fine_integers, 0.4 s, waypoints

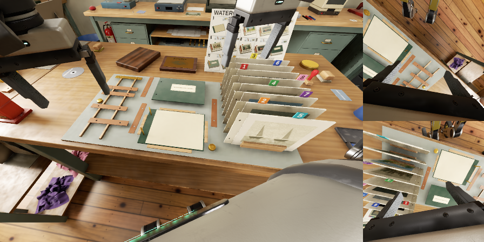R 363 -292 278, 0 0 -100, 0 100 0, 110. L 387 113 254, 0 0 -100, 0 100 0, 110. Base. Head -20 52. Camera 111 -26 434, 58 -21 -79, -34 -94 0
36282,-29234,27766,18,31411,-6,11000,38738,11318,25406,-31,31409,-11,11000,0,0,0,-3495,9065

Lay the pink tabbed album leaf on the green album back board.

35987,-34582,30236,6985,30028,1469,11000,38736,11319,25404,-31,31410,-10,11000,-1,-2,-1,-3494,9064
